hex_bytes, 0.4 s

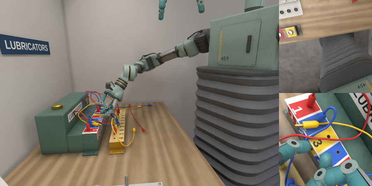R -186 264 718, -54 74 -39, -60 -2 80, 25, tips 0 -35 147, -18 -10 95, 5 -2 135. L 116 -134 556, 0 100 0, -40 0 91, 142, tips 0 82 147, 71 -41 147, -71 -41 147. Base. Camera 384, -1 23 97, 100 3 0

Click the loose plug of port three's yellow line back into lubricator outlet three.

7FB7FB7D1800800800D38800800800800800800800800800800800800800800800000800800800800800800800800800800800800
